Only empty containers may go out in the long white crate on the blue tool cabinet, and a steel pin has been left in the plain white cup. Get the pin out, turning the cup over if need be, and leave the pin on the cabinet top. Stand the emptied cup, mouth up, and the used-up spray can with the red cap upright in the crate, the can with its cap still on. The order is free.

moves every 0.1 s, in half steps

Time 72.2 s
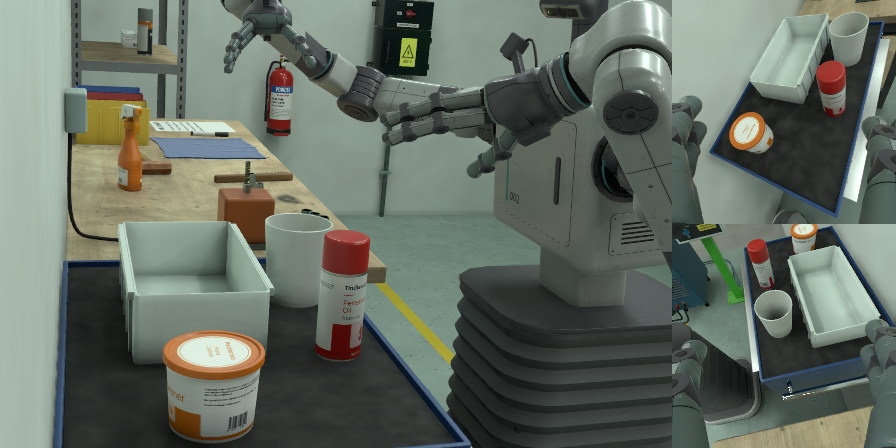C516 R473535638514562423401508489126t500425646i512574647m488574647e522557730 L532541484433554550573537557126t500575645i512426647m488426647e622584476

R503498502 L503498502
R507500495t500506500i500495500m500495500
R512504484502502501500t500510500
R525510461503506502500t500504500i500496500m500496500
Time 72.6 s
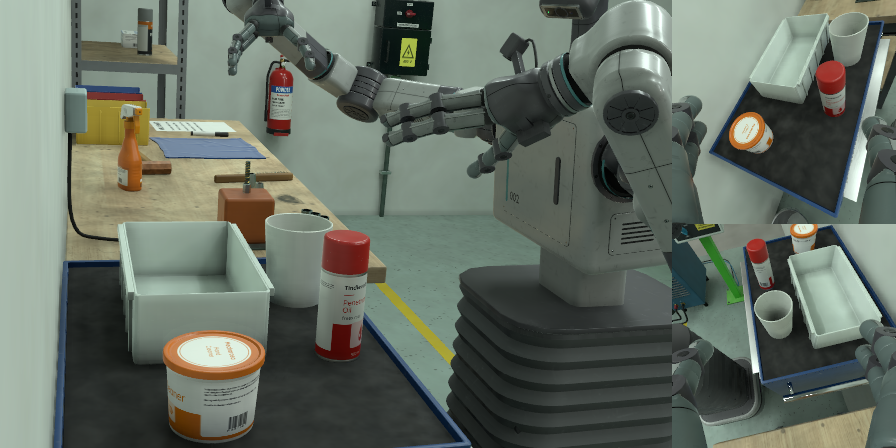C516 R474536636513562423401507489121t500431646i512569647m488569647e522557730 L532541484433555550573537557126t500575645i512426647m488426647e622585476

R539518437504508501500t500503500i500496500m500496500 L502496501
R553526412506512502500i500496500m500496500
R562530398508516503500t500502500
R564530393510518503500t500503501i500497501m500497501
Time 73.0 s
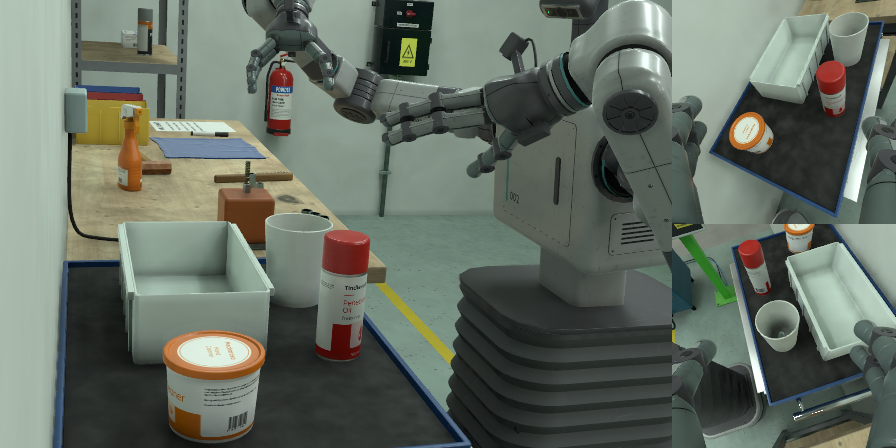C516 R485542616504567426400506500113t500434646i512565647m488565647e520558727 L532541484433555550573537557126t500575645i512426647m488426647e622584476

R565532388510518503500t500516502i500488502m500488502e471480452
R562532391510518503500t500501500i500499500m500499500
R564534390510518503500t500511501i500491501m500491501
R564534390509518502500t500492498i500506498m500506498
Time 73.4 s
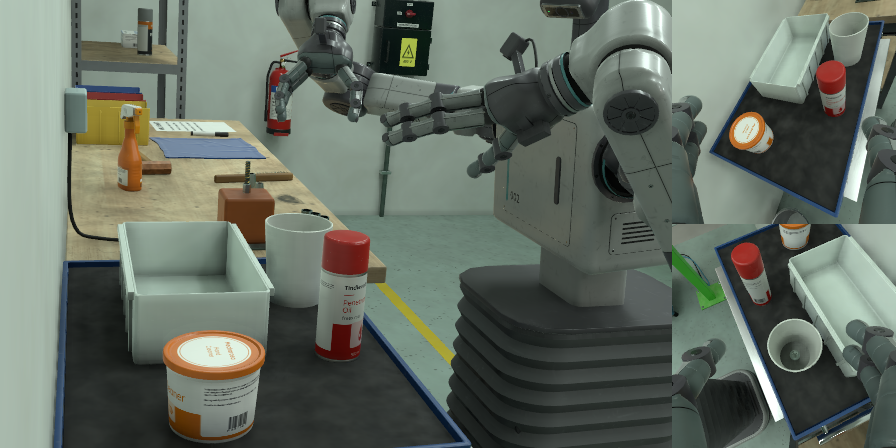C516 R498550591493573432401504514096t500444648i512557648m488557648e513553715 L532541484433555550573537557126t500575645i512426647m488426647e622584476

R562534388510518500500
R561534390510520500500
R558536390512520501500
R557538392513522500500
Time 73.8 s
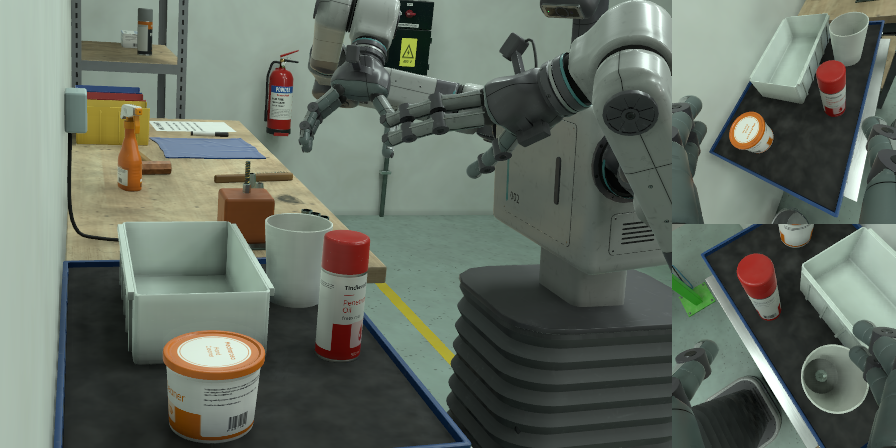C516 R510558567484579440404502528111t500435646i512564647m488564647e507546693 L532541484433555550573537557126t500575645i512426647m488426647e622584476

R553540394514524498500e501452369
R543538406512522497500e510462381
R532536423510520497500e515476397
R518530448506514499500e512494426
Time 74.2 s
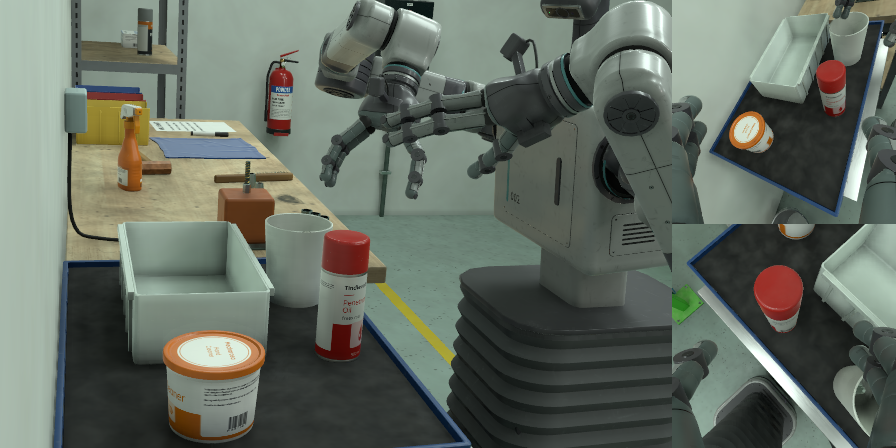C516 R518567548477584451409500542112t500435646i512564646m488564646e508538668 L532541484433554550573537557126t500575645i512426647m488426647e622584476

R509520472503506500500
R503512490
hold
hold
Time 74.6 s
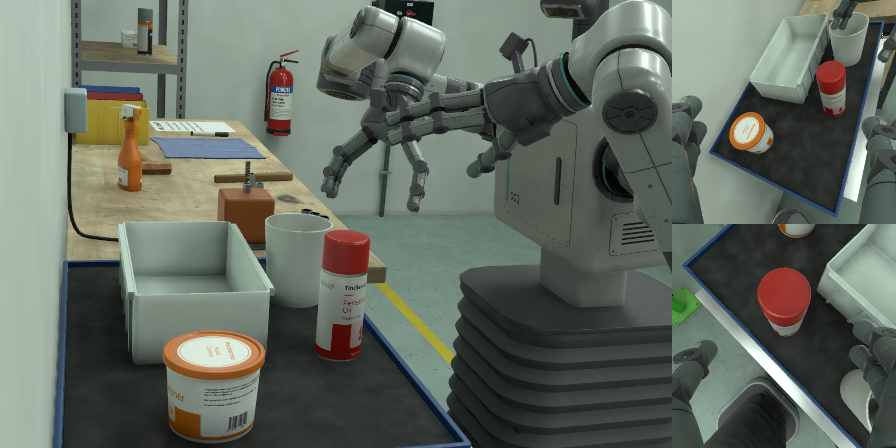C516 R518570545477584452410500544112t500435646i512564646m488564646e509538663 L532541484433555550573537557126t500575645i512426647m488426647e622584476

R503498502
hold
hold
R502496504
R502494507
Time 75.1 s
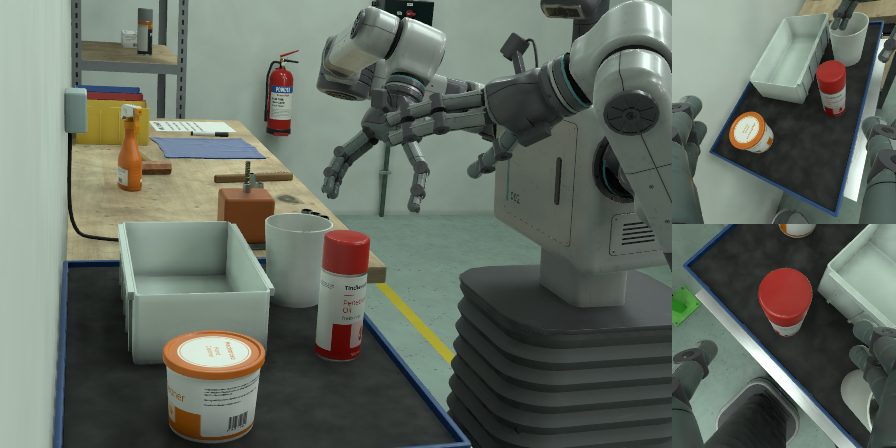C516 R518570545477584452410500544112t500435646i512564646m488564646e509538663 L532541484433554550573537557126t500575645i512426647m488426647e622584476

hold
hold
hold
R500508497t500504500i500497500m500497500
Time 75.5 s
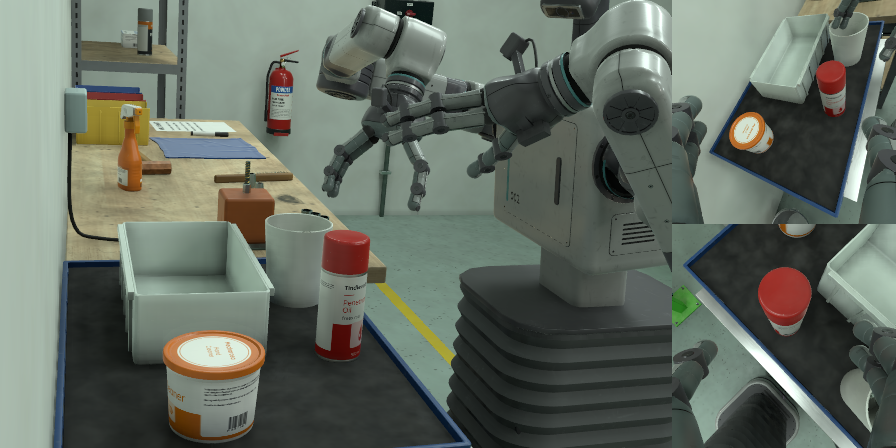C516 R518570545477584452410500544112t500435646i512564646m488564646e509538663 L532541484433554550573537557126t500575645i512426647m488426647e622584476

R496520489t500509500i500491500m500491500
R489540479t500512500i500488500m500488500
R484554472t500509500i500490500m500490500
R482560468499502502500t500506500
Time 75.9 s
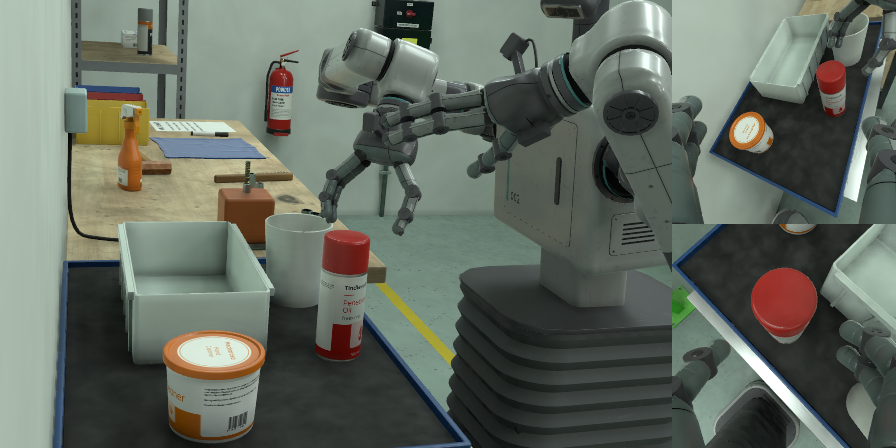C516 R515579540477585452410500544088t500447646i512552646m488552646e509542660 L532541484433554550573537557126t500575645i512426647m488426647e622584476

R483562466t500497500i500497500m500497500
R485558468t500510501i500487500m500487500
R487552472500500500500t500499500i500499500m500499500
R489540479t500504500i500498500m500498500
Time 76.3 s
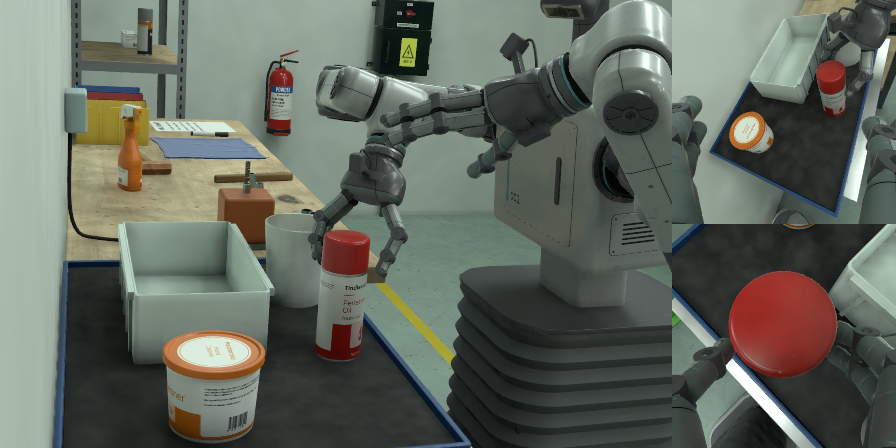C516 R512591533476584452410500544076t500451646i512545647m488545647e510548654 L532541484433554550573537557126t500575645i512426647m488426647e622584476

R492532484t500498499i500505500m500505500
R495520491
R498510496i500503500m500503500
R500504500
